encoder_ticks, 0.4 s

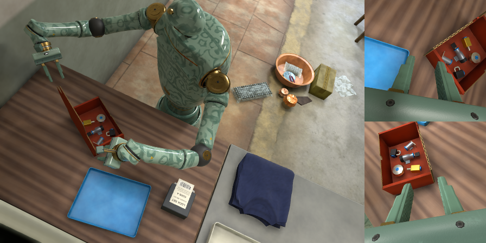R joints 76 30 -30 60 133 -120 -23, 635 -216 213, 7 76 -65, 100 -9 -1, 39. L joints 78 43 -48 85 113 -92 17, 634 210 206, 35 -53 -77, -72 -68 14, 33. Torso joints 262. Base. Camera 746 609 1226, -41 -30 -86, -80 58 18
2917,2394,1712,2728,3567,685,1791,39,2937,2538,1499,3018,3337,1001,2238,33,262,0,0,2048

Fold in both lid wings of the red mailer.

2952,2365,1705,2651,3575,654,1757,39,2944,2490,1544,2876,3468,921,1984,36,262,0,0,2048
